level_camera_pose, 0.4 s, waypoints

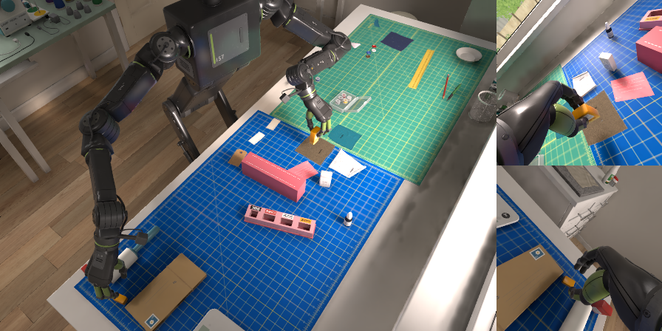R -404 1000 416, 4 100 4, -37 5 -93, 36, tips 15 21 125, 24 73 125, 6 72 125, -10 40 66, -21 39 59. L 199 1008 980, -1 100 0, -77 0 64, 16, tips 15 -30 124, 24 -61 125, 6 -61 125, -10 -43 56, -22 -41 51. Base. Camera 1102, -4 77 63, 100 5 0
R399750354504600504463505407036t500500500i500500500m500500500r500500500l500500500 L550752495499600500423500564016t500500500i500500500m500500500r500500500l500500500 B500500500

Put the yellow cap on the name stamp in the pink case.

R395759350500600501462501407036 L550752495499600500423500564001t502481494i498511496m499509496r500501500l501501501
